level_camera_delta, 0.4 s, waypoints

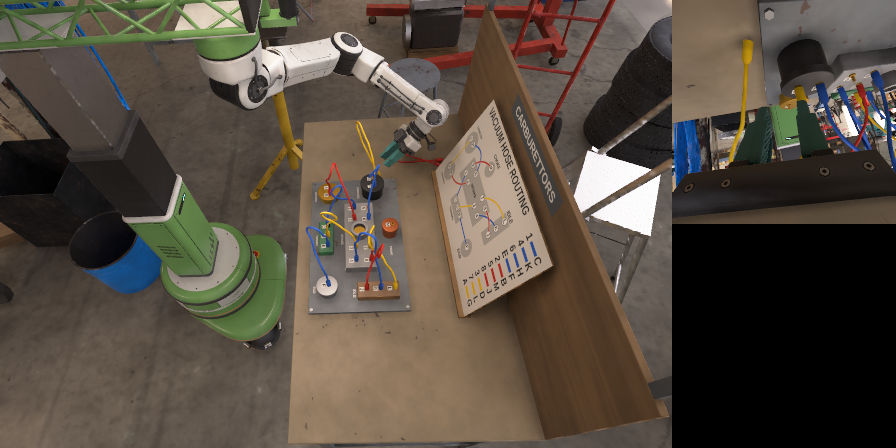R 110 1002 917, -69 69 -22, 23 -8 -97, 30. Base. Camera 1125, -5 84 55, 100 7 0

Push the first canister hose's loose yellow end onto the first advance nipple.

R510518540484519455500 B500500500
